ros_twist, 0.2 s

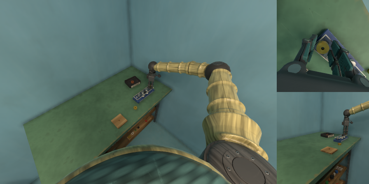R 833 -455 71, 0 0 -100, -78 62 0, 42. Base. Camera 124 -31 845, 63 -26 -73, -37 -93 0

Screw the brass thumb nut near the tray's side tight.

twist: {linear: {x: 0.000, y: -0.002, z: 0.003}, angular: {x: 0.00, y: 0.00, z: 0.87}}
gripper: {position: 0.042}
cmd_vel: {linear: {x: 0.000, y: 0.000}, angular: {z: 0.00}}
